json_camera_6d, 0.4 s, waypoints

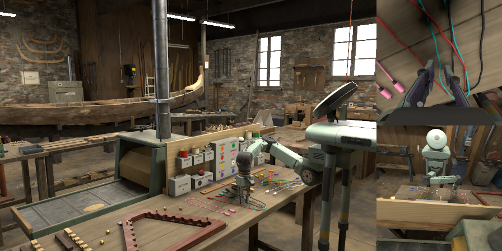R 313 418 1604, 2 99 15, 94 -7 35, 23. Base. Camera 698, -2 -99 -16
{"arm": {"position": [0.313, 0.418, 1.604], "rotation": [-0.353, -0.136, 0.926, 0.935, -0.071, 0.346], "gripper": 0.023}, "base": [0.000, 0.000, 0.000]}

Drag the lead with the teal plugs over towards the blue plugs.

{"arm": {"position": [0.313, 0.425, 1.606], "rotation": [-0.353, -0.137, 0.926, 0.936, -0.070, 0.346], "gripper": 0.023}, "base": [0.000, 0.000, 0.000]}
